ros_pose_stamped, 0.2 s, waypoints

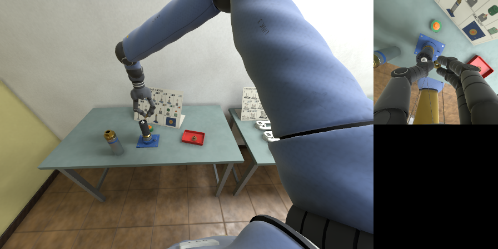R 818 41 242, 0 0 -100, 11 -99 0, 5, tips 0 -15 176, 15 12 177, -15 13 178. Base. Head -16 41. Camera 138 -27 706, 72 -21 -66, -28 -96 0
pose: {position: {x: 0.8181, y: 0.0412, z: 0.2420}, orientation: {x: 0.999, y: 0.053, z: 0.000, w: 0.001}}
gripper: {position: 0.0049}
thumb: {thumb_x: 0.0000, thumb_y: -0.0148, thumb_z: 0.1762}
index: {index_x: 0.0152, index_y: 0.0122, index_z: 0.1774}
middle: {middle_x: -0.0152, middle_y: 0.0128, middle_z: 0.1784}
base: {forward: 0.0000, left: 0.0000, turn_left: 0.000}
head: {pan: -0.281, tilt: 0.716}

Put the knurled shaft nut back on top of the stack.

pose: {position: {x: 0.8079, y: 0.0710, z: 0.2470}, orientation: {x: 0.979, y: 0.204, z: 0.000, w: 0.001}}
gripper: {position: 0.0000}
thumb: {thumb_x: 0.0000, thumb_y: -0.0071, thumb_z: 0.1733}
index: {index_x: 0.0152, index_y: 0.0073, index_z: 0.1754}
middle: {middle_x: -0.0152, middle_y: 0.0061, middle_z: 0.1760}
base: {forward: -0.0001, left: 0.0000, turn_left: 0.000}
head: {pan: -0.278, tilt: 0.717}
